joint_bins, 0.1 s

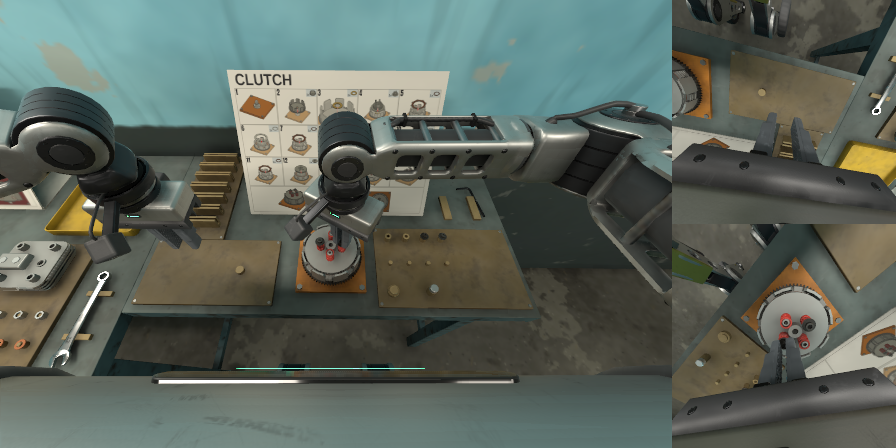R joints 73 19 -89 112 73 -92 124, 332 -12 93, 0 0 -100, 52 85 0, 8. L joints 64 71 -72 135 80 -92 62, 306 250 133, 0 0 -100, 1 100 0, 22. Torso joints 438. Base. Head 0 57. Camera 110 0 489, 54 0 -84, 0 -100 0

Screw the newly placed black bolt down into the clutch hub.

125 128 130 128 126 126 164 0 128 128 128 128 127 128 128 50 129 128 128 128 128 128
